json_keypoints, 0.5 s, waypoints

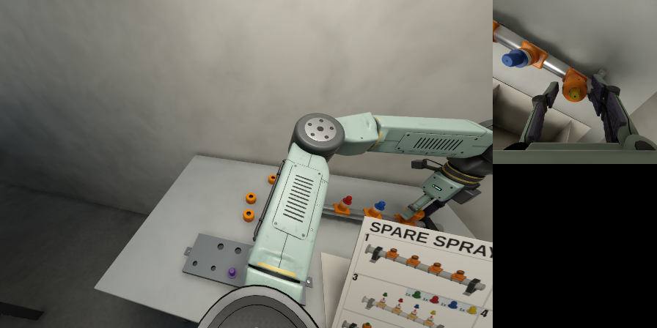R 593 -443 109, 0 0 -100, 46 -89 0, 56. Base. Camera 240 13 533, 75 11 -65, 15 -99 0
{"arm": {"points": [592.1, -443.3, 229.3, 575.2, -409.1, 109.3, 610.1, -476.9, 109.2]}, "base": [0.0, 0.0, 0.000]}

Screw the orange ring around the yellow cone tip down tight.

{"arm": {"points": [592.1, -443.4, 229.3, 580.4, -419.3, 109.3, 604.8, -466.7, 109.2]}, "base": [-0.2, -0.1, 0.000]}
